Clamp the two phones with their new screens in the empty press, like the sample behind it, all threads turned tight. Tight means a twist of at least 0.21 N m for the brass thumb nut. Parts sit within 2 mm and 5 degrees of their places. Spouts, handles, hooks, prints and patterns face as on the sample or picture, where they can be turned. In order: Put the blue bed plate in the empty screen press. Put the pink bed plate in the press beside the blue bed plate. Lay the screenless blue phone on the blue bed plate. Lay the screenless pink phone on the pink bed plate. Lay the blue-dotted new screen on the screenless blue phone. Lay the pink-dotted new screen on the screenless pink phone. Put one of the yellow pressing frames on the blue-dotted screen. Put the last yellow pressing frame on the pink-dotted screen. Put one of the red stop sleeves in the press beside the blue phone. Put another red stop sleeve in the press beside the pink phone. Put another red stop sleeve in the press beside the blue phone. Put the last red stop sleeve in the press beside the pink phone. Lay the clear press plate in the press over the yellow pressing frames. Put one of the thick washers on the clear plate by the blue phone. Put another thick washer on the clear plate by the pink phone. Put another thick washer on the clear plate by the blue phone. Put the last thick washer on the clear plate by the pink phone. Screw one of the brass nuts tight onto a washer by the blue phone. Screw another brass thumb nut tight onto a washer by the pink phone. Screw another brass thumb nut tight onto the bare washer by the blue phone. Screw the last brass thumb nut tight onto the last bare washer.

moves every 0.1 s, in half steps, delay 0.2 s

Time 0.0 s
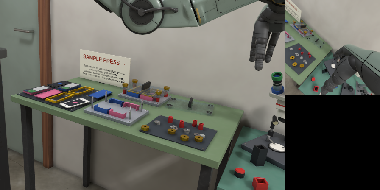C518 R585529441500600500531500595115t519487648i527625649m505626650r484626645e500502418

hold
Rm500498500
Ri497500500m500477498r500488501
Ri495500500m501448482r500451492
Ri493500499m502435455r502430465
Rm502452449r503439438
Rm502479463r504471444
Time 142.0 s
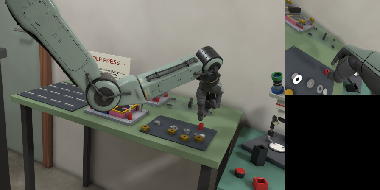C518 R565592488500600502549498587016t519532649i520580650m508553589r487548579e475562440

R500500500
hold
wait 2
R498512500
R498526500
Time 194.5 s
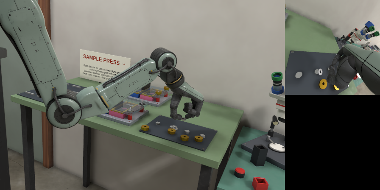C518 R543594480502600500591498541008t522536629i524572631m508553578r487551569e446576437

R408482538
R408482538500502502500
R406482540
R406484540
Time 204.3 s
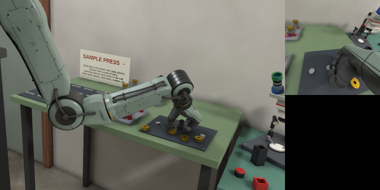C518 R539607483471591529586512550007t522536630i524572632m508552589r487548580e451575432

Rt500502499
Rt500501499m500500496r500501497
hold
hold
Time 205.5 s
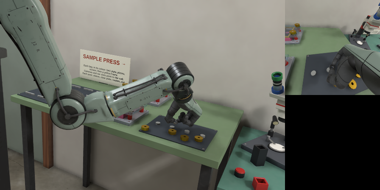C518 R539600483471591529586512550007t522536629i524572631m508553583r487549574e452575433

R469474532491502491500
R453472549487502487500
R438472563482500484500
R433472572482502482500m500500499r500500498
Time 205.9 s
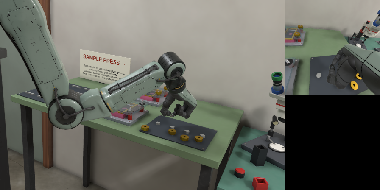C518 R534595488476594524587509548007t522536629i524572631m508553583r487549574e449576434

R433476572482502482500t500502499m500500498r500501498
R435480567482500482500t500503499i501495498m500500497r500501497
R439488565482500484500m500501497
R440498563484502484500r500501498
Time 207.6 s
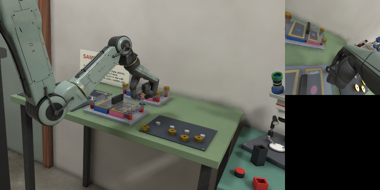C518 R508592515503600500589498545007t522536629i524572631m508553581r487550572e431579443

R500514500
R500516500
R500514500
R498514500
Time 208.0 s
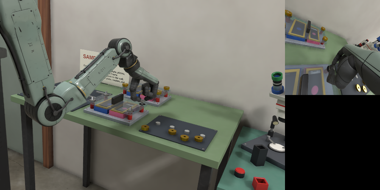C518 R508594515503600500589498545007t522536629i524572631m508553581r487550572e431579443

R500514500
R500508500
R500502500
hold
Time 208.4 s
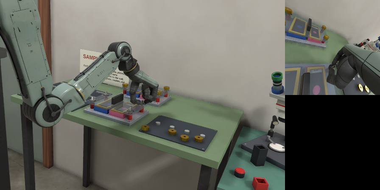C518 R508597515503600500589498545007t522536629i524572631m508553581r487550572e429579442

hold
Rt500501499i500499499
Rt500500499i500499500
Rt500499500i500501500
hold
Rt500498500i500502500
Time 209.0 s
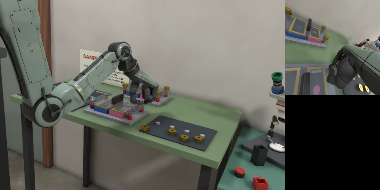C518 R508597515503600500589498545007t522536629i524572631m508553581r487550572e429579441

Rt500498500i500503500
Rt500494500i499507500
Rt500492500i498512500m500500504r500499503
Rt500492500i498511500m500500506r500499505
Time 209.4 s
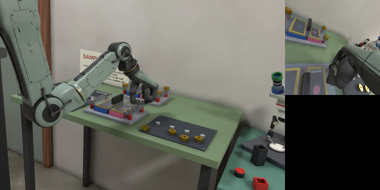C518 R508597515503600500589498545012t522533629i524575630m508553581r487550572e429579441

Rt500494500i499509500m500500506r500499506
Ri500501500m500500504
Rt500499500i500497500m500500503
Rt500501501r500500501
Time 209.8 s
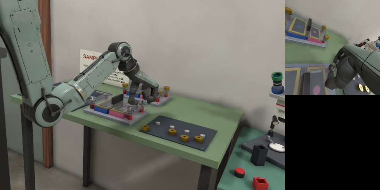C518 R508597515502600500589498545025t522525628i522586630m508552587r487548578e429579441

Rt500502501i500497500
hold
R500500500t500502500
R500492500t500503500e500492502
R500476500e500476502
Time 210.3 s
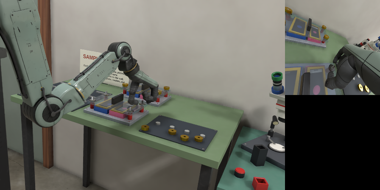C518 R508597515502600500589498545022t522526629i523582630m508552590r487548579e429579442

R500460500e502462502
R500450500t500502499e502458504
R500450500e504458504
R500458500t500502500e502460502
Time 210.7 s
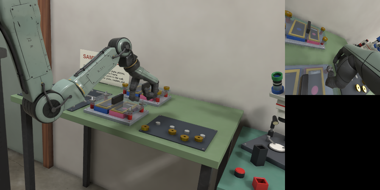C518 R508592515502600500589498545020t522529629i523582630m508552590r487548579e430575442

R500466500e500460500
R500476500e496462496
R500490498e496478496
hold
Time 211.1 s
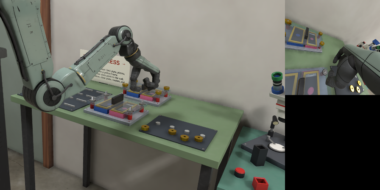C518 R508582515503600500589498545018t522531629i523582630m508552590r487548579e430566442

R500500500
hold
hold
Ri500500501
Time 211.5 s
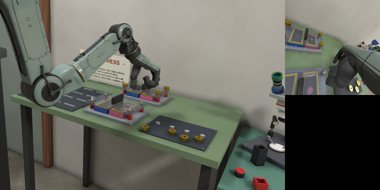C518 R508581515502600500589498545017t522531629i523582630m508552590r487548579e429563441

Rt500496505i500506508m499500506
Rt500484516i501520518m498504526
Rt500469520i503534518m498531551
Rt498464513i506531510m500560552
Rt499474504i503521501m502568532
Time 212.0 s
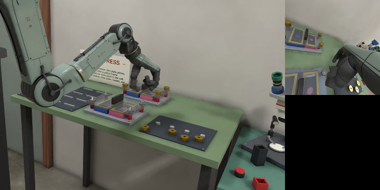C518 R508581515503600500589498545034t523521640i523596645m507553607r487548579e429563441

Rt498487498i505506499m501538509
Rt498494498i504504499m501520500
hold
hold
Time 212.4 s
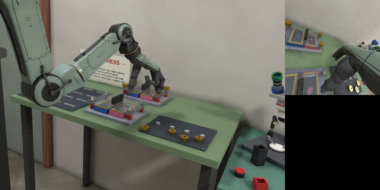C518 R508581515503600500589498545113t520489648i530623650m508620650r487548579e429563441

R499498494500496500500t500499500i500501500
R500496482500490500500t500502501i500499501
R502498468500482500500t500510502i500493501m500497500
R503504453500474502500t500513502i500490501m500493500
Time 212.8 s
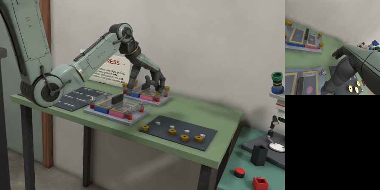C518 R508580514503600500588498547115t519486647i531626649m508625650r487548579e429563441

R502506443500468502500i500489500m500490500
R504506441500468500500t500508500i500490500m500489500
R504508443500468500500t500508499i500490500m500489500
R504510443500468500500t500508499i500489500m500489500
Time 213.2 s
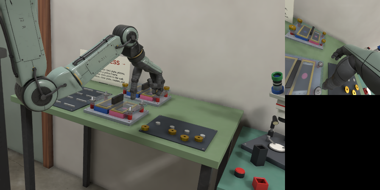C518 R508581504502600500576498565097t519499649i531613650m508617650r487548579e427564435

R502512445498468502500t500508500i500489500m500489500
R502512445498468502500t500509500i500489500m500489500
R504516447500468500500t500511500i500489500m500489500
R505520449500466500500t500509500i500489500m500489500
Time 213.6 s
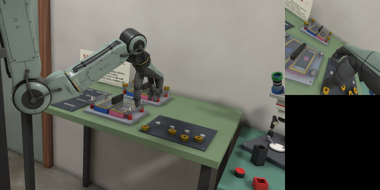C518 R509583491501600501557499582073t519509649i531600650m508603650r487548579e425565431

R503528453500466502500t500509500i500495500m500489500
R503536457498468502500t500509500i500495500m500495500
R502536468498474500500t500503500i500497500m500495500
R500526482500484500500t500503500
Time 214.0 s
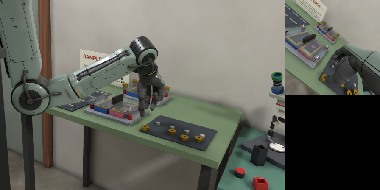C518 R510589480501600502534498594049t519521649i531589650m508589650r487548579e427565429

R499516492500492500500i500498500
R500510496t500506499i500497499m500497499r500500498
Rt500502500i500500499m500499500r500500501
Ri500501500r500500501
